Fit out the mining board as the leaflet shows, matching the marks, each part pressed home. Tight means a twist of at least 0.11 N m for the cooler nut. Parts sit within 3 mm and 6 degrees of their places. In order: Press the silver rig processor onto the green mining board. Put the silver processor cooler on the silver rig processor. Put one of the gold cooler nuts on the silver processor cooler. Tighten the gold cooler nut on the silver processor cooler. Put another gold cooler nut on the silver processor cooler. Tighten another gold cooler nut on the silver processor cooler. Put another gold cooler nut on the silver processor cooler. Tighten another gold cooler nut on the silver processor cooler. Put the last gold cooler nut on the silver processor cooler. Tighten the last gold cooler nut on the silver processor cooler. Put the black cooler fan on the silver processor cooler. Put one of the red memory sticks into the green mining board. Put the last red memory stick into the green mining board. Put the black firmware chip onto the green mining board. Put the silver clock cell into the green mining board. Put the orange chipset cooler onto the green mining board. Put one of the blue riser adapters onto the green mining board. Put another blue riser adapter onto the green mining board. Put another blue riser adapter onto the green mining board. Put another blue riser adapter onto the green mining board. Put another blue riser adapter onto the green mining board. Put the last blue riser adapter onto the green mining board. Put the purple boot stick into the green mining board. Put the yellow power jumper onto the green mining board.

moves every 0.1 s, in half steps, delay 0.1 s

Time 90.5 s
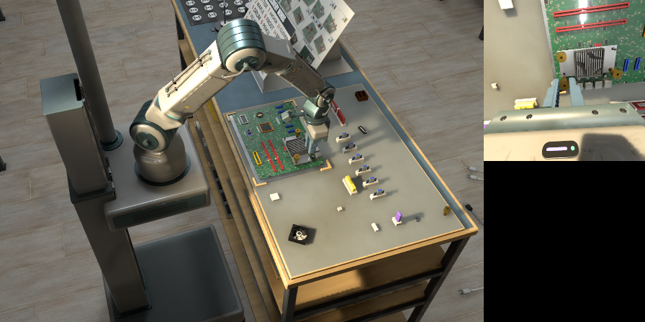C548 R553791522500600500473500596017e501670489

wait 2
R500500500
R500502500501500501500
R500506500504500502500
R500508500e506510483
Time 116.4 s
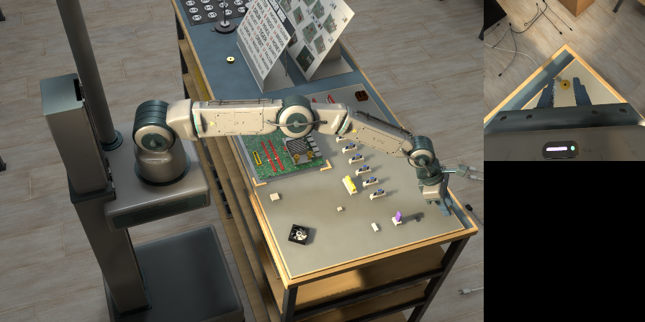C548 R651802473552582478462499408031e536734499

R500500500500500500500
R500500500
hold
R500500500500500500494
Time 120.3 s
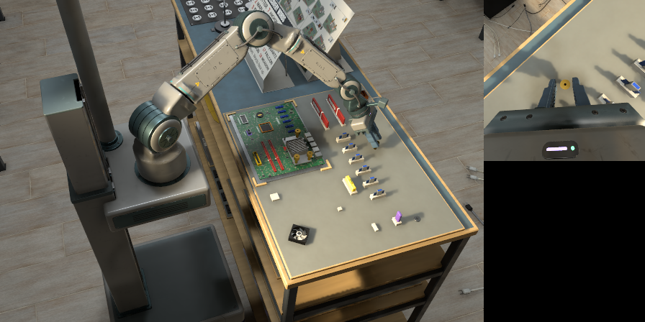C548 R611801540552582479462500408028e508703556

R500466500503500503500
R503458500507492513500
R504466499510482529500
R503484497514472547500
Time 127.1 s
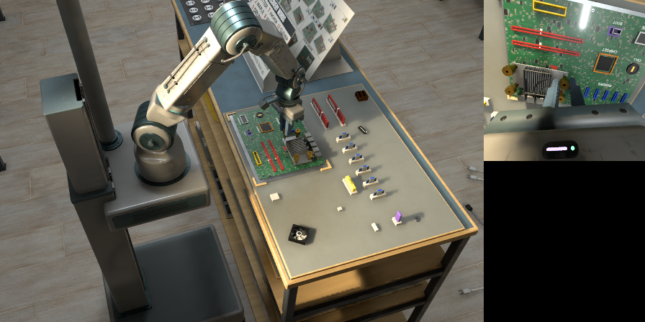C548 R536793544501600499447501585017e497667502

R500510500
R500512500
R500510500
R500508500
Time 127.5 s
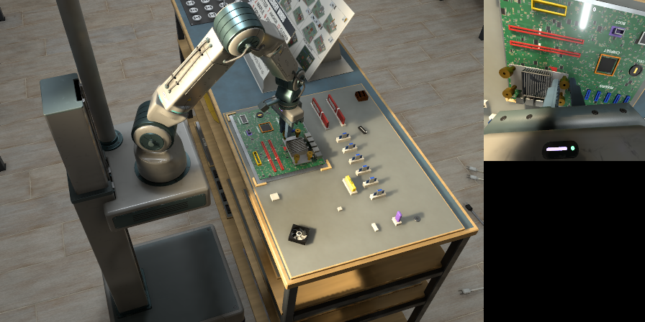C548 R536795544501600499447501585017e499668503

hold
hold
R501500501501540499490
R501500501503580500500
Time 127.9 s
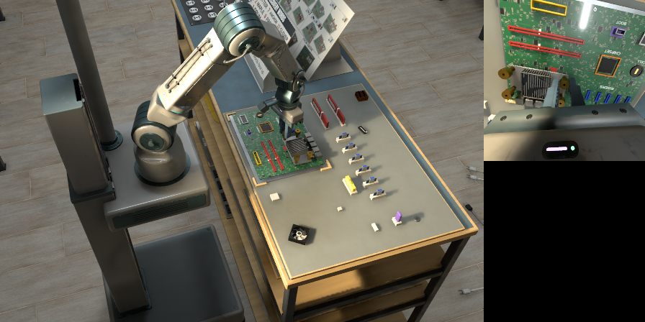C548 R535796544501600499449501586017e499668503

R500500500503608500500
R500500500500618500500
R500500500500624500500
R500500500500624500500
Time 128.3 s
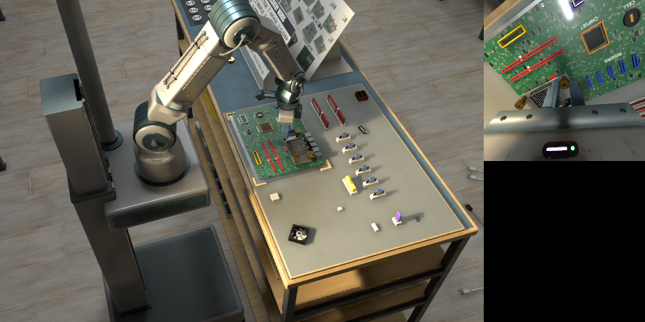C548 R535796544501600500534500594017e495666511

R500500500500624500500
R500500500500624500500
R500500500500624500500
R500500500500624500500e481498544
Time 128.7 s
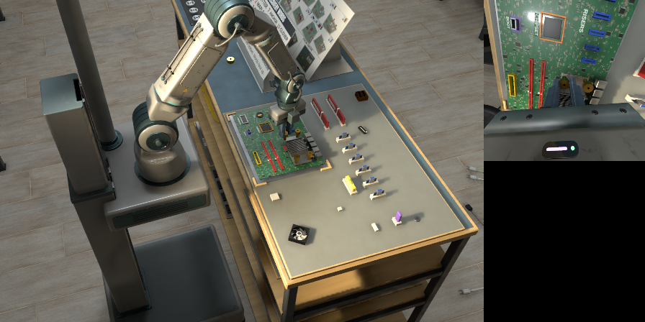C548 R535796544501600500590499543017e493665516

R500500500500626500500
R500500500500626500500
R500500500499624501500
R500500500499624501500
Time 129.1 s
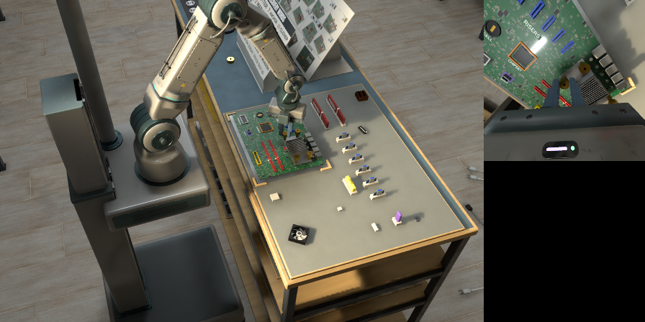C548 R535796544501600500590499457017e489665524

R500500500500624500500
R500500500500624500500
R500500500500624500500
R500500500500626500500
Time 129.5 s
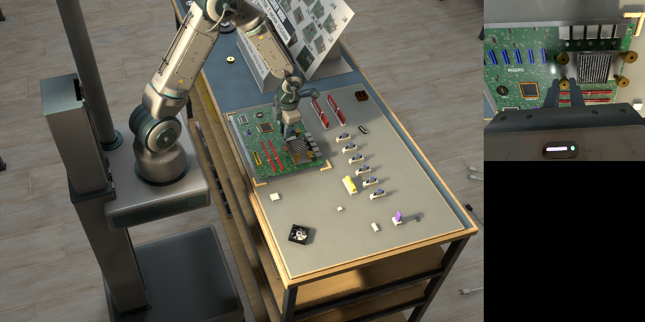C548 R535796544501600500524500403017e486665532

R500500500500626500500
R500500500500624500500
R500500500500624500500e480514549
R500500500500624500500
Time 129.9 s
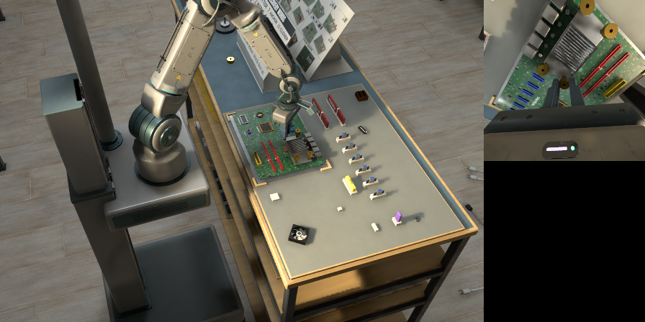C548 R535796544501600500431501427017e481667542

R500500500499626501500
R500500500499626501500
R500500500499624499500
R500500500499624499500
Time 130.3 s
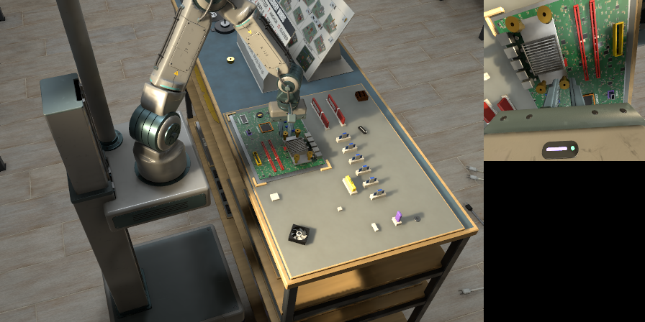C548 R535796544501600500400501508017e477671551

R500500500500624500500
R500500500500624500500
R500500500500626500500
R500500500500626500500e479538551
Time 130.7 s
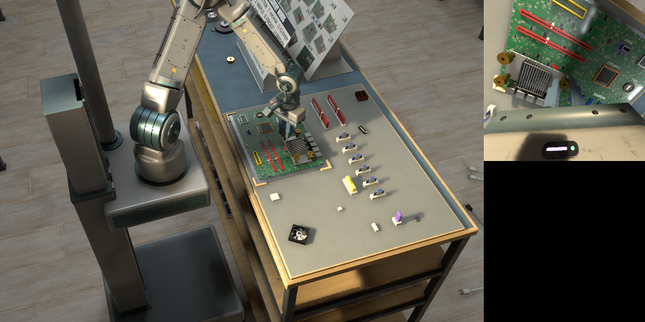C548 R535796544501600500434500575017e474675558

R500500500499624501500
R500500500499618501500
R500500500499588499500
R500500500499552499500
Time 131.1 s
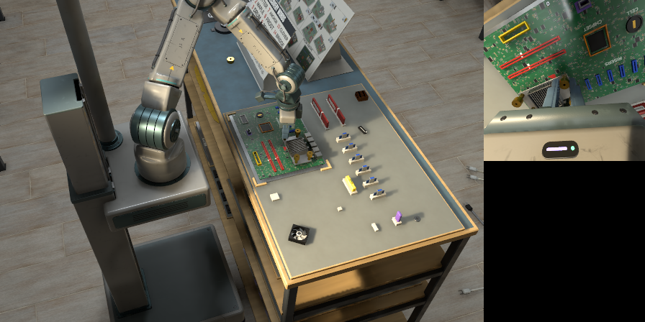C548 R535796544500600500513500599017e471683568

R500500500500522500500
hold
hold
R500500500500500500510
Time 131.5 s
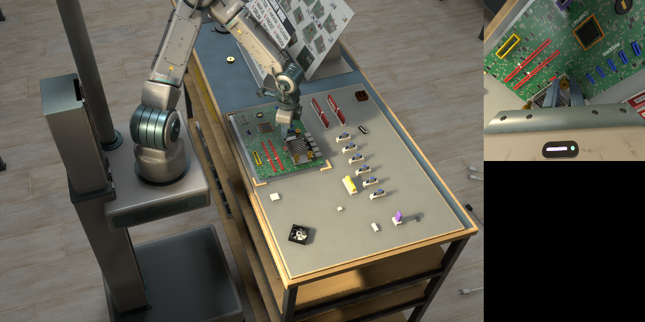C548 R535796544501600500528500596017e470685570

hold
R500500500500494500500
R499500499499460501500
R500500497499424501500
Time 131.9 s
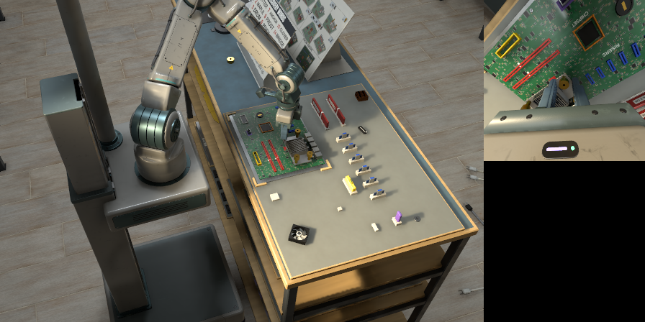C548 R535796544501600500524500597027e469684570

R501500499500396500500
R500500500500382500500e517468460
R500500500501376501500
R500500500501374501500
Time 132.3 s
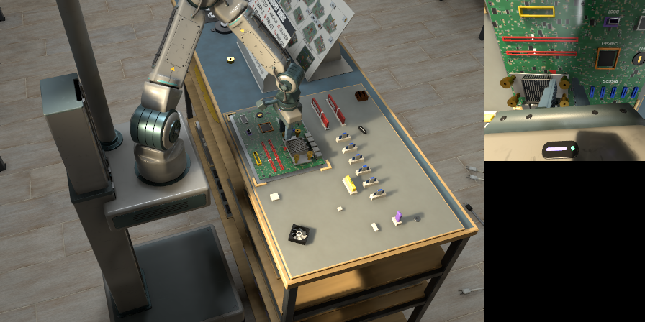C548 R535796544501600499452501588027e472679563

R501500499500374500500
R500498500500374500500
R499498501500376500500e517478457
R500500500501376501500
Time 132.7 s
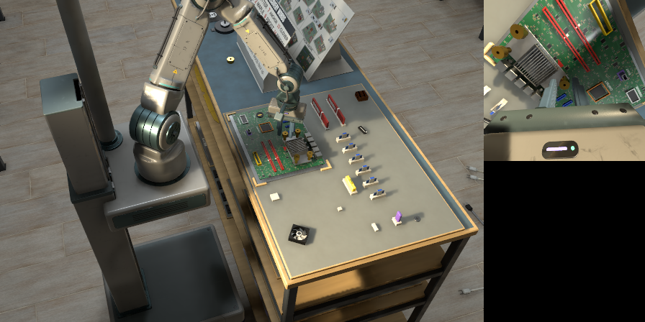C548 R536796544501600499401501517027e476672554

R499500499501376501500
R500500500500374500500
R500500500500374500500
R500500500500376500500
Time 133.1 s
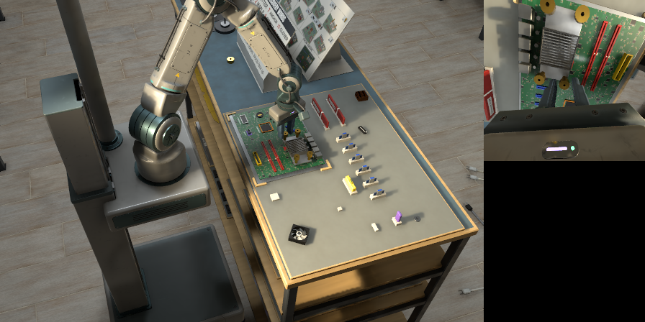C548 R536796544501600500425501434027e480668544

R500498500501376501500
R500500500500376500500
R500500500500376500500
R500500500500376500500e514496468
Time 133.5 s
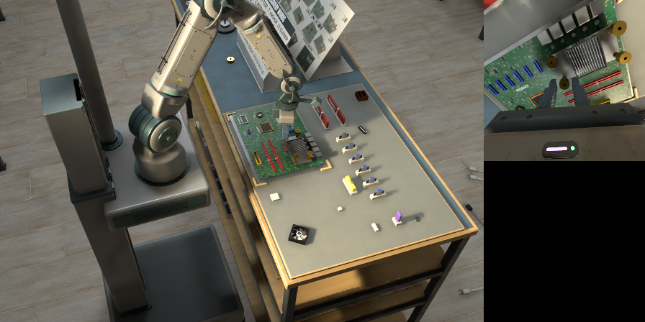C548 R536796544501600500503500400027e484666535

R500500500500374500500
R500500500500374500500
R500500500500376500500
R501498499500376500500
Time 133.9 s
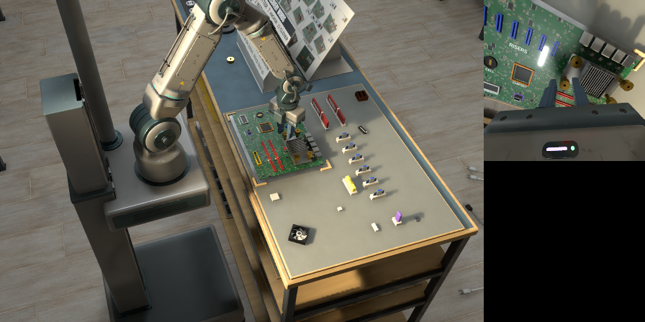C548 R536796544501600500586499449027e488665526

R500500500500376500500
R500500500500376500500
R500500500500376500500
R500500500500374500500
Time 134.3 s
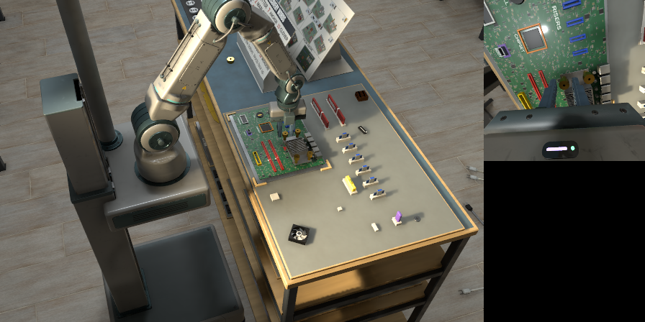C548 R536796544501600500597499524027e491665520

R500500500500374500500
R500500500500376500500e514504468
R499500499500376500500
R499500499500376500500
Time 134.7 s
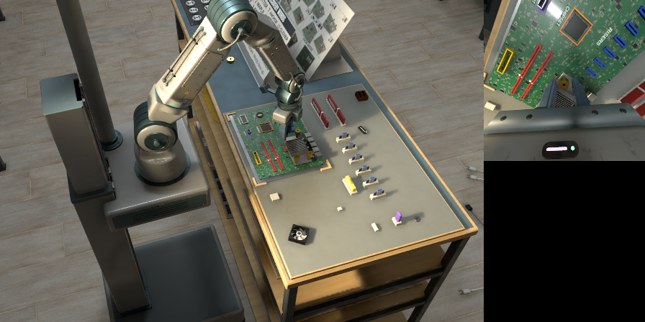C548 R536796544501600500543500590027e495666513

R500500500500376500500
R500500500500380500500
R500500500500406500500
R500500500500438500500
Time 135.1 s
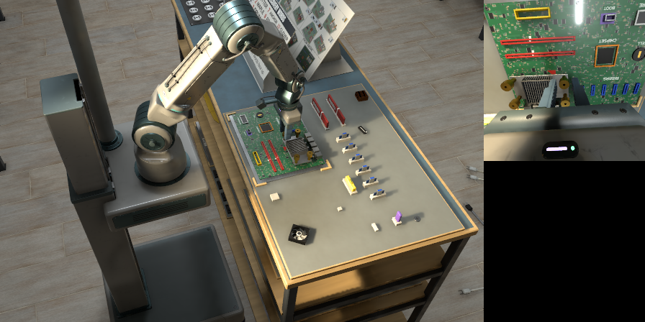C548 R536796544501600500459500591027e498667505

R500500500500468500500
hold
hold
hold
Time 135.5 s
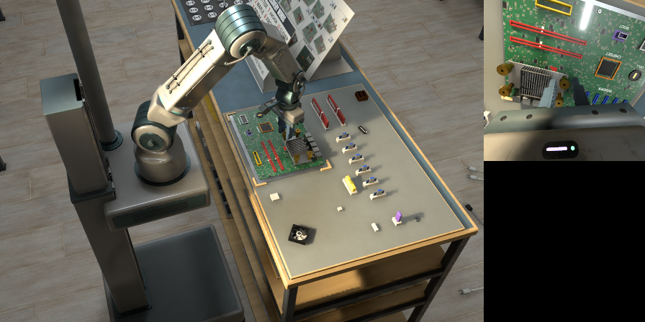C548 R536796544501600500441501581027e500668502

R500500500500502500473
hold
hold
hold
R500500500500520500500
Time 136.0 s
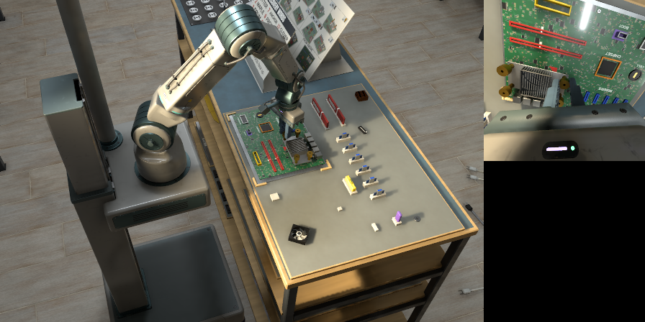C548 R536796544501600500442501581017e500668502

R500500500500558500500
R500500500500592500500
R500500500500612500500
R500500500500622500500
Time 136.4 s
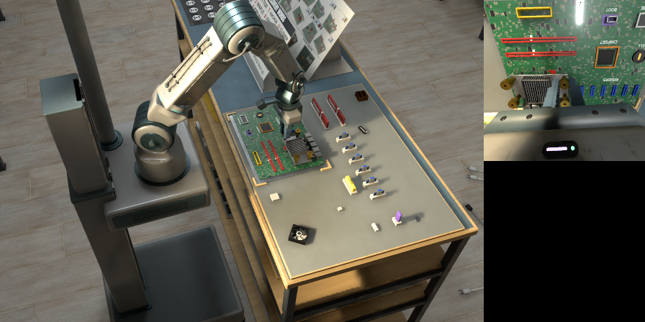C548 R536796544501600500474500597017e498667505

R500500500500626500500
R500500500500626500500
R500500500500624500500
R500500500500624500500
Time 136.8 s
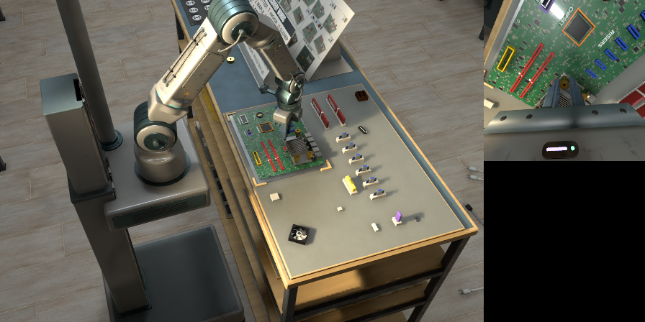C548 R536796544501600500558500581017e495666513

R500500500500624500500
R500500500500626500500
R500500500500626500500
R500500500500624500500
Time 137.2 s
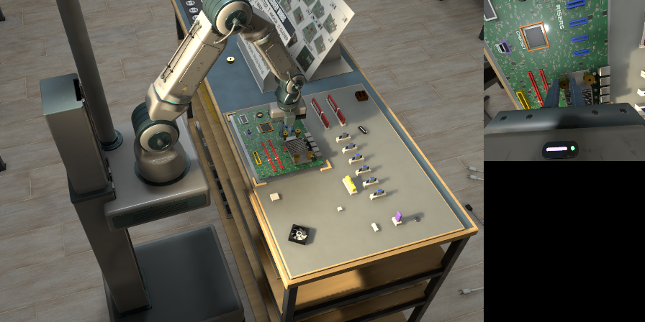C548 R536796544501600500600499506017e491665520

R500500500500624500500
R500500500500624500500
R500500500500624500500
R500500500500624500500
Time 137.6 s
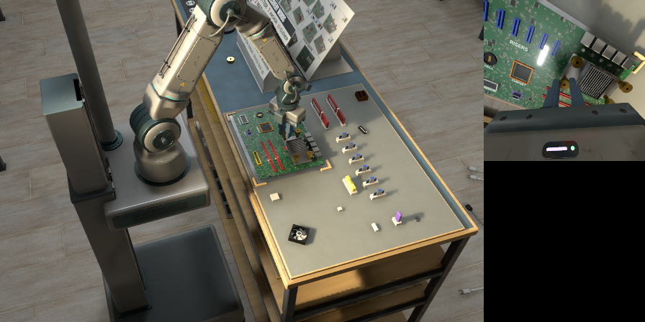C548 R535796544501600500559500420017e487665529

R500500500500626500500e481508544
R500500500500626500500
R500500500500624500500
R500500500500624500500
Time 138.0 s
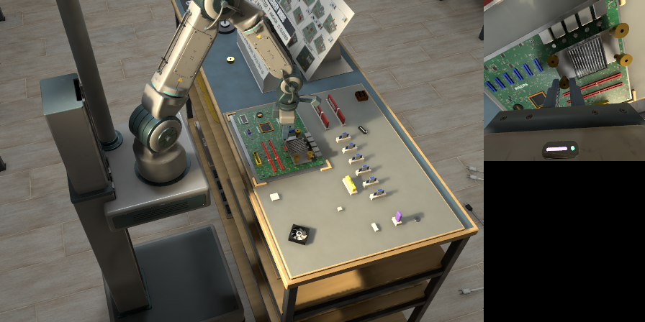C548 R535796544501600500485500401017e484666536

R500500500500624500500
R500500500500626500500
R500500500500626500500
R500500500500624500500
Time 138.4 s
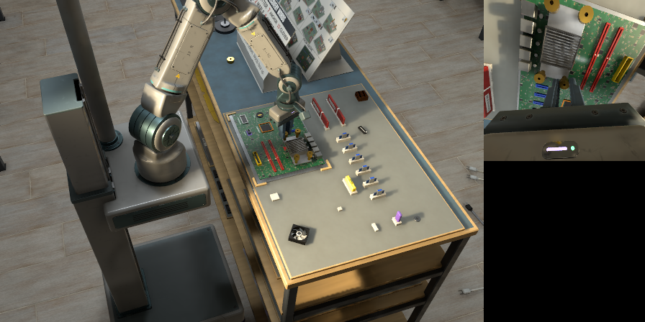C548 R535796544501600500414501449017e480668544

R499500499500624500500
R499500499500624500500e479526551
R499500499500624500500
R499500499499626501500
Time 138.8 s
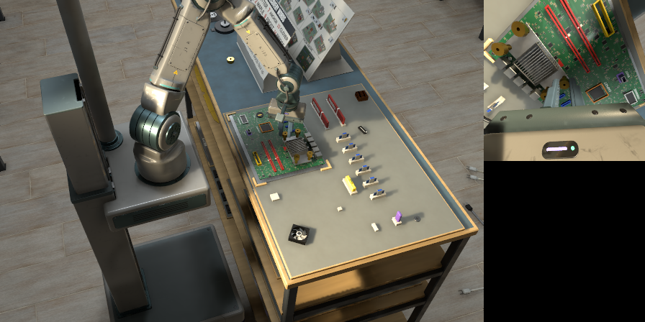C548 R535796544501600500406501534017e476672553

R499500499499626501500
R499500499500624500500
R499500499500624500500
R499500499500608500500
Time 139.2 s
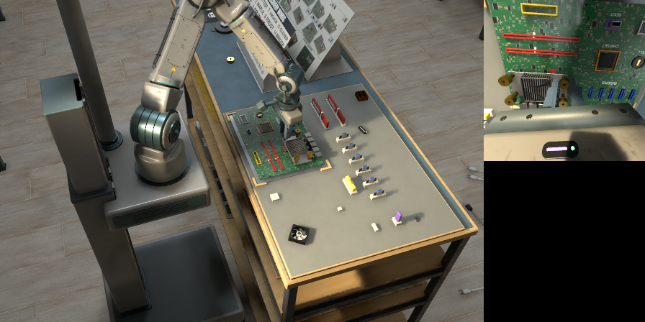C548 R535796544501600500467500595017e473678563

R499500499499580501500
R499500499499548501500
hold
hold
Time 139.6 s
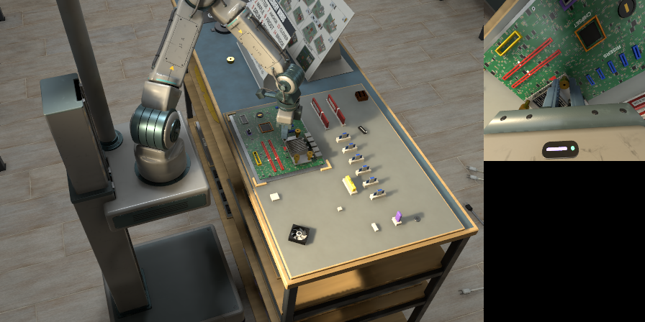C548 R535796544501600500528499596017e470683569

R500500500500500500500
hold
hold
R500500500500500500510
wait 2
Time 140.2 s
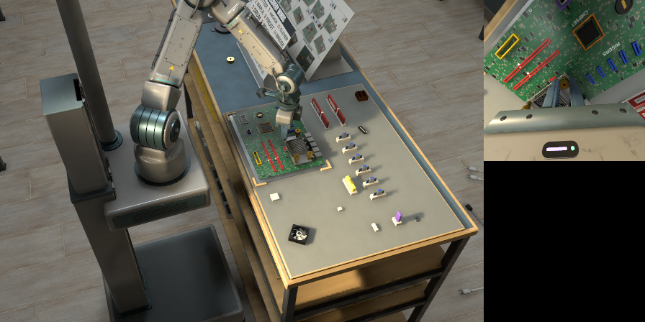C548 R535796544501600500528499596027e470683569

hold
R499498499500478500500e500500500
R499498499500442500500
R500500500500408500500
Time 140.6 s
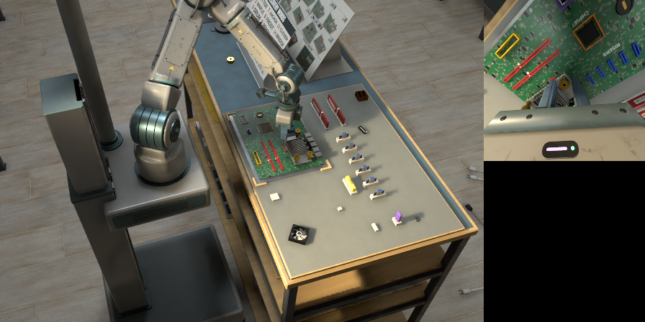C548 R535796544501600500523500597027e470683569

R501500499500388500500
R500500500500378500500
R500500500500376500500
R500500500500374500500
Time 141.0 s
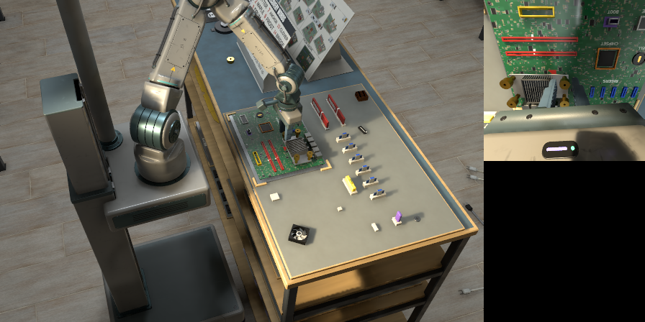C548 R535796544500600500452500588027e473677561

R500498500500374500500
R500498500500374500500
R500500500500376500500
R500500500500376500500
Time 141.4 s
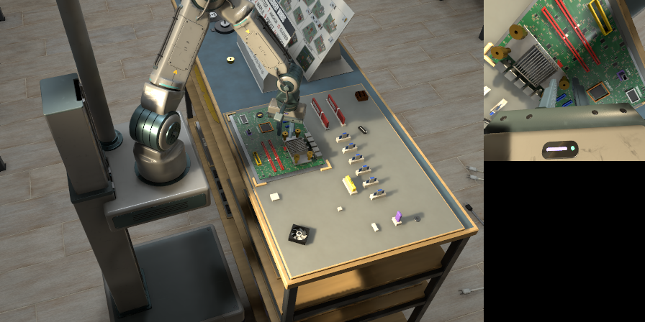C548 R535796544501600500400501506027e478670549

R500500500501376501500
R500500500501376501500
R501500499500374500500
R500498500500374500500e513490464
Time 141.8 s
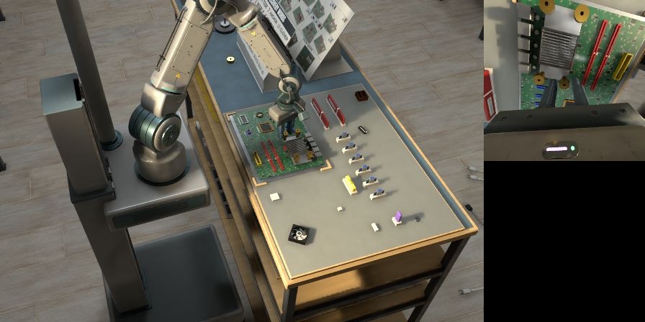C548 R535796544501600500424500435027e482668542

R500498500500376500500
R500500500500376500500
R500500500500376500500
R500500500500376500500
